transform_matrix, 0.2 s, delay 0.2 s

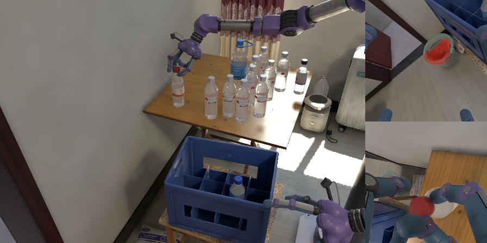R 683 -709 884, 60 12 -79, -77 -17 -62, 2, tips 0 -47 179, 21 0 173, 0 -26 113, -21 0 173. L 638 238 836, 66 -52 -54, -60 -80 2, 195, tips 0 110 179, 110 0 179, 0 -110 179, -110 0 179. Camera 1063 704 1674, -21 -77 -60, -95 30 -5
right matrix: 0.204 -0.770 0.604 0.683 -0.979 -0.166 0.118 -0.709 0.010 -0.616 -0.788 0.884; gripper: 0.002; thumb: 0.000 -0.047 0.179; index: 0.021 0.000 0.173; middle: 0.000 -0.026 0.113; ring: -0.021 0.000 0.173
left matrix: 0.442 -0.604 0.663 0.638 -0.309 -0.797 -0.519 0.238 0.842 0.025 -0.539 0.836; gripper: 0.195; thumb: 0.000 0.110 0.179; index: 0.110 0.000 0.179; middle: 0.000 -0.110 0.179; ring: -0.110 0.000 0.179

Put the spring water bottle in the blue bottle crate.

right matrix: 0.281 -0.755 0.592 0.685 -0.960 -0.228 0.165 -0.695 0.010 -0.614 -0.789 0.920; index: 0.007 -0.001 0.165; middle: 0.000 -0.026 0.114; ring: -0.007 0.000 0.164
